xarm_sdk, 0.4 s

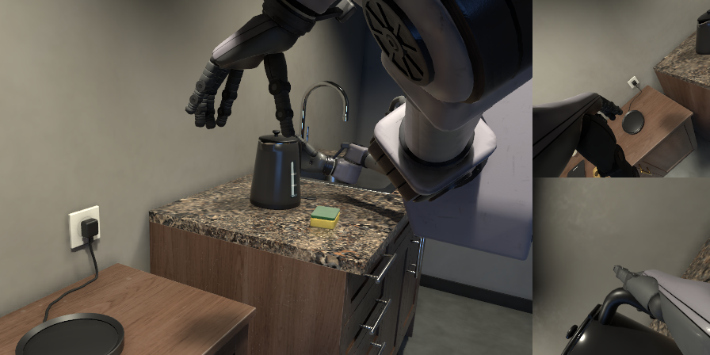R 619 -434 158, 28 93 25, 95 -31 10, 0, tips 64 96 80, 24 76 103, 5 82 110, -14 76 105, -33 67 91. L 251 286 333, 0 0 -100, -100 0 0, 96, tips 15 12 123, 26 -105 124, 5 -106 125, -16 -106 122, -40 -102 103. Base. Camera -101 775 408, 53 -81 -24, -83 -56 5
right.set_servo_cartesian([619.2, -434.1, 157.9, 22.7, -74.4, -130.1])
right.set_gripper_position(0)
right.move_thumb(64.1, 96.1, 80.1)
right.move_index(23.8, 76.4, 103.3)
right.move_middle(5.0, 82.3, 110.4)
right.move_ring(-13.8, 76.5, 105.1)
right.move_little(-32.7, 67.4, 90.9)
left.set_servo_cartesian([251.1, 285.8, 333.3, 180.0, 0.0, -90.0])
left.set_gripper_position(850)
left.move_thumb(15.0, 12.0, 123.1)
left.move_index(25.9, -105.4, 124.4)
left.move_middle(5.0, -106.2, 125.3)
left.move_ring(-16.1, -106.4, 121.7)
left.move_little(-39.7, -102.0, 103.2)
base.move(0.0, 0.0, 0.0)

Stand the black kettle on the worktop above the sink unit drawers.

right.set_servo_cartesian([620.2, -440.1, 154.9, 21.2, -74.5, -128.7])
right.move_thumb(64.1, 96.1, 80.2)
right.move_index(24.4, 80.2, 104.9)
right.move_middle(5.0, 84.5, 110.9)
right.move_ring(-14.1, 78.5, 105.6)
right.move_little(-32.7, 68.1, 91.1)
left.set_servo_cartesian([251.0, 286.0, 333.6, 180.0, 0.0, -90.0])
